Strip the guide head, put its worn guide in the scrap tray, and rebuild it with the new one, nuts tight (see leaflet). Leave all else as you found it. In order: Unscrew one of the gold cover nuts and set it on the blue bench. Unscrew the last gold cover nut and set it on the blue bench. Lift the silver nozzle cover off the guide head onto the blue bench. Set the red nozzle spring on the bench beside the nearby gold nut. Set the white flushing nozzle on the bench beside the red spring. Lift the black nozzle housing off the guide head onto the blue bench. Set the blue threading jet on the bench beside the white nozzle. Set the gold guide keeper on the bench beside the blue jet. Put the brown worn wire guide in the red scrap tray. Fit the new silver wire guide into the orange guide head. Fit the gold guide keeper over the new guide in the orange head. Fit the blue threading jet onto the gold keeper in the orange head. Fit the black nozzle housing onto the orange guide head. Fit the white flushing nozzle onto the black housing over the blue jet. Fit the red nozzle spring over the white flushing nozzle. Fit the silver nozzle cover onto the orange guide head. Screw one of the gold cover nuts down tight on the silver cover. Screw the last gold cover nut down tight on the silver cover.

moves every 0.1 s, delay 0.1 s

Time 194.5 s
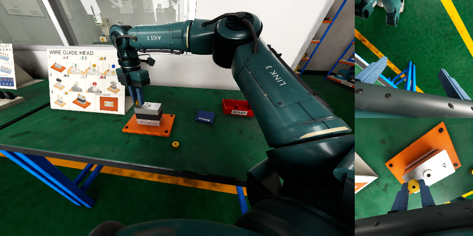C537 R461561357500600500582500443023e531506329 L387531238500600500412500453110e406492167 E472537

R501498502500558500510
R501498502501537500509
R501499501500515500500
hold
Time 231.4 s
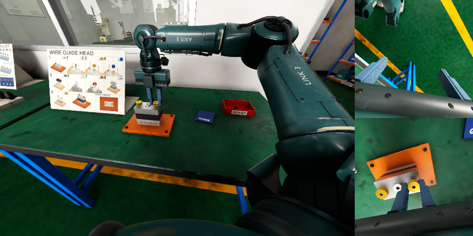C537 R479560355500600500598500480023e551508332 L387531238500600500412500453110e406492167 E472537

R500500501499562500500
R500500501500558500510
R501500501500537500509
R500500500500514500500
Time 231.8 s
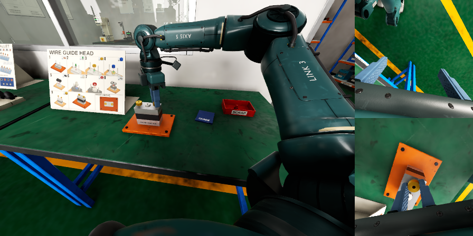C537 R479560355500600500537500407028e550504330 L387531238500600500412500453110e406492167 E472537

R500500500
R500500500500496500500
R500500500500475500500
R500500500500452500500e500506503
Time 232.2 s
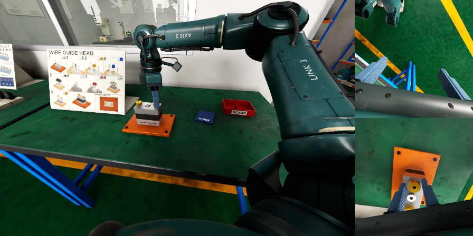C537 R479561355500600501525501403032e550503329 L387531238500600500412500453110e406492167 E472537

R500500500500440500500
R499500499500438500500
R500500500500438500500
R500500500500439500500
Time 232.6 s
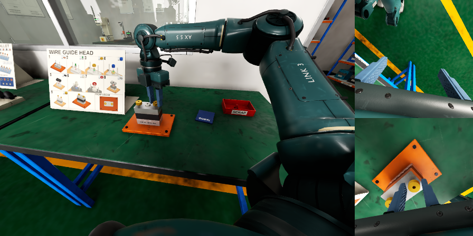C537 R479560355500600500587500450032e551507331 L387530238500600500412500453110e406492167 E472537

R500500500500438500500
R500500500500438500500e500507503
R500500500500438500500
R500500500500438500500
